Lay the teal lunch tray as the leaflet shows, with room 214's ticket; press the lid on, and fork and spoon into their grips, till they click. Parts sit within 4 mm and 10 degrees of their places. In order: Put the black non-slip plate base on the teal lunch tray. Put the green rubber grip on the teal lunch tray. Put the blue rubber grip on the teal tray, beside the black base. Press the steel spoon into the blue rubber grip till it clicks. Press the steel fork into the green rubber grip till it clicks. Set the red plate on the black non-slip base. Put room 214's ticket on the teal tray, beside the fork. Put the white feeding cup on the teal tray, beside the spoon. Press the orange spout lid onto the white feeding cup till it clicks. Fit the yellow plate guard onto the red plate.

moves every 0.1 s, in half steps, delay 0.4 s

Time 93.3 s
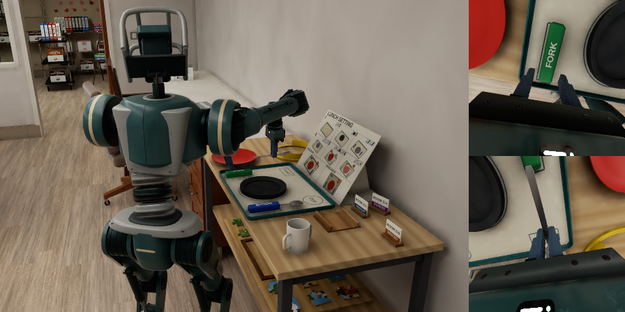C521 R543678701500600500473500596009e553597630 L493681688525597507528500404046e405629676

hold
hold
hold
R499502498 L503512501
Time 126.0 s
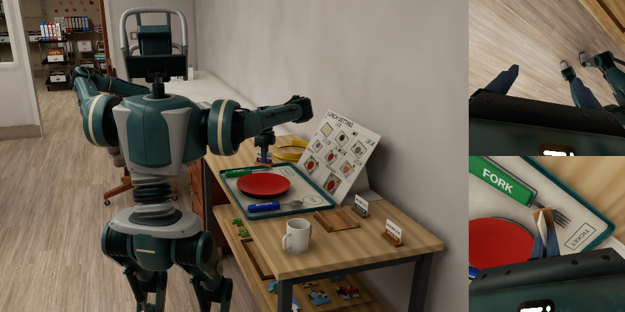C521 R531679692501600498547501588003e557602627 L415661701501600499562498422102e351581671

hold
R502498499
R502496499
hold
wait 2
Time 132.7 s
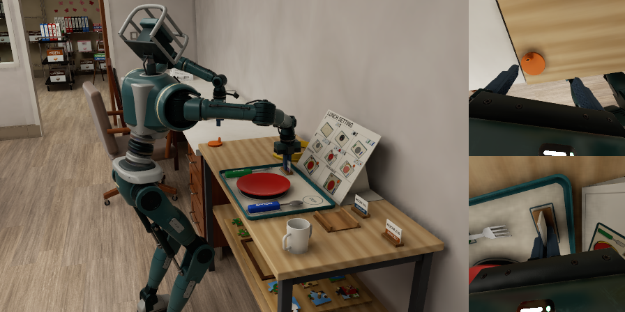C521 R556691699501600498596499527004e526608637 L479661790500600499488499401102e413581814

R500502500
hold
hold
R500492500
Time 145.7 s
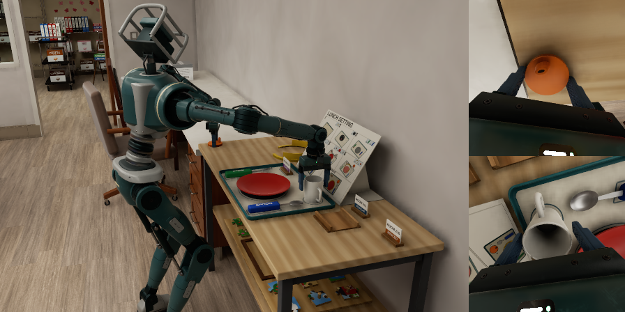C521 R573681628500600500404500473091e509603597 L471694800501600499494499400075e409602819

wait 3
R500492500 L502490499500504500500
R499484503500498500500 L506478500500510500500
R498468505500496500500 L516464498502526499500
R493454511500492500500 L528458496502544499500
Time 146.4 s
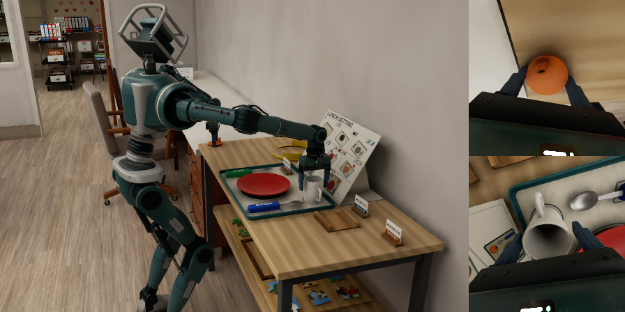C521 R573681628500600500404500473091e509603597 L471694800501600499494499400073e409602819

R485444523500484500500 L539458496502562499500e524476491
R477442536500476500500e493486494 L547460495503574501500
R469452553500468500500 L551460494503580501500
R462466564498460501500 L551460494501580502500
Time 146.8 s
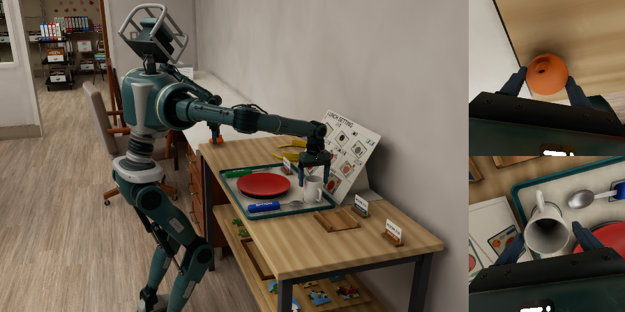C521 R573676629500600500404500471091e509602596 L474688800501600500480500402073e409600819

R461476566498458501500 L549462494503580501500
R463482565500460500500 L551462494503582501500
R470488550500468500500 L549466494503580501500e536492482
R480492533500478500500 L548470492503580501500e537490480
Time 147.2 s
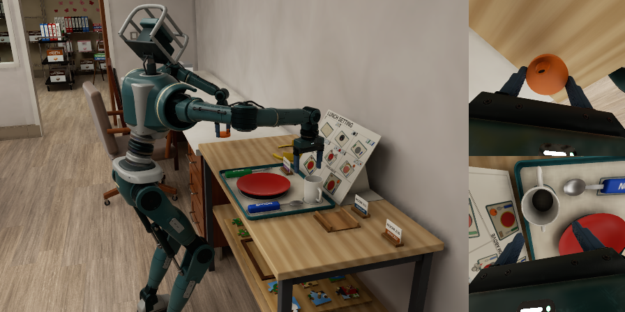C521 R567665638500600500412500453091e507600594 L484679799501600501432501427073e416596816

R489498517501488502500 L551472494503582501500e541496478
R496500506 L551474494503582501500e536498478
L549480494501582502500e540504476
L549484494503580503500e539508474
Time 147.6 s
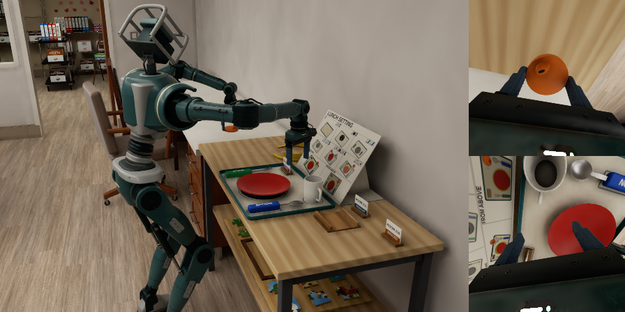C521 R560662650501600499428500431091e509599596 L495671798501600502402501479073e424594813

L547486493503578503500e541504472
L543488495503572503500
L533490496501554502500
L520496497500536500500
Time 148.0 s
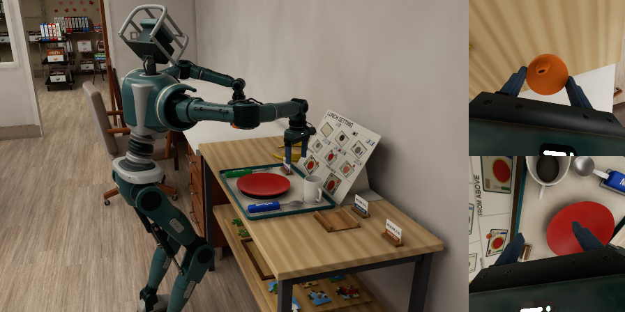C521 R559661652500600500430500428091e509599597 L505666796501600503408500539073e432594808

L510498498500518500500
hold
hold
hold
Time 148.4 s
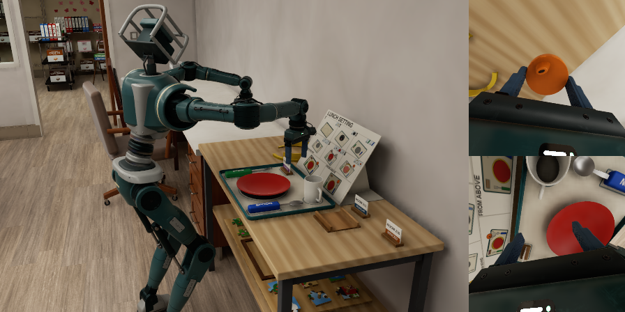C521 R559662652500600500430500428091e509598597 L514664795501600504435497576073e440595802

B500499496
B500494487
B499486474
B498479462
B498473451
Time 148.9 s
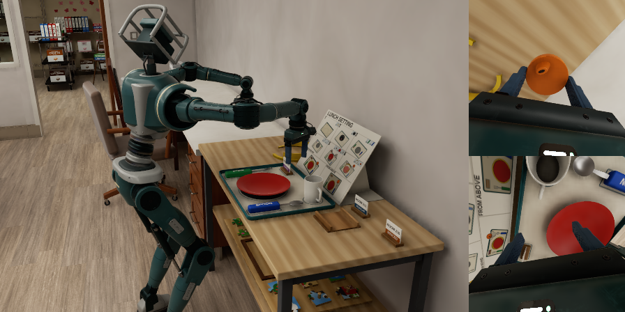C521 R559662652500600500430500428091e509598597 L515664795502600504439497579073e441596801

B497470444
B496468440
L500500500 B496467439
B497469442
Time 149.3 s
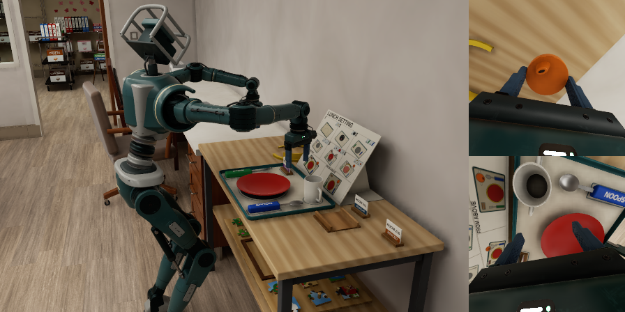C521 R558661636500600499425500434091e505598585 L524664783502600504445498584073e451596794

B497471446
B498476455
B498482466
B499489479
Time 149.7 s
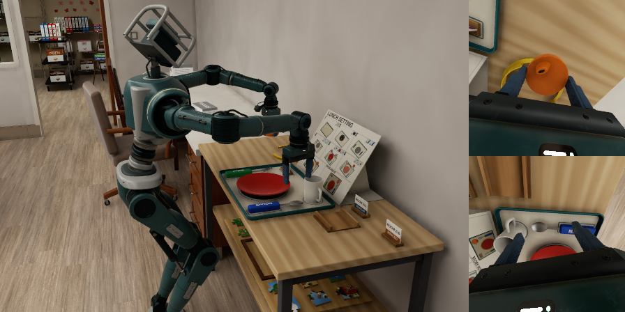C521 R552662598500600500415500448091e490599557 L544664748502600504461497592073e474596772

B500496491
B502496491
B504490480
B506481465
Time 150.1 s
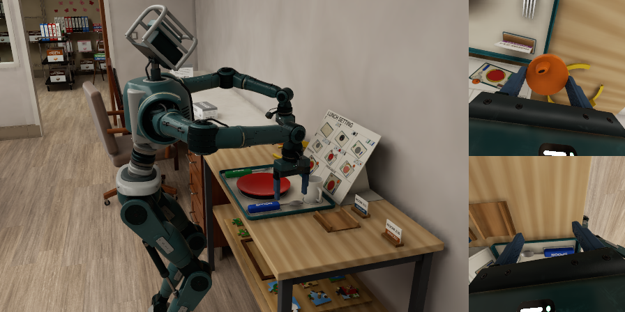C521 R543662568500600500408500460091e476599537 L556664718503600504474497597073e490596752

B507474453
B509469444
B510467440
B510467438
